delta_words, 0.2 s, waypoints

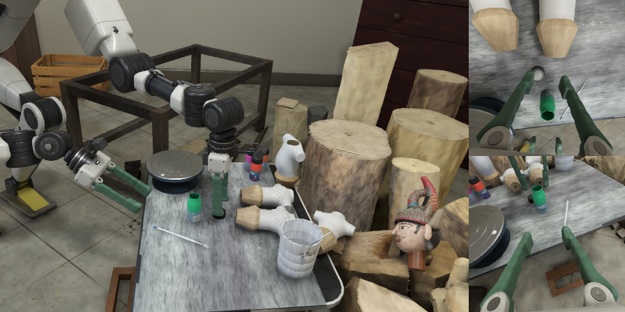R -202 592 799, 85 52 -10, -12 0 -99, 60. L 8 585 793, 3 100 -2, -18 -1 -98, 52. Camera 646, 4 49 87, 100 -8 0

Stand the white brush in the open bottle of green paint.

R right 0 L left 7 up 11 near 20 cw 22 tipright 2 open 9
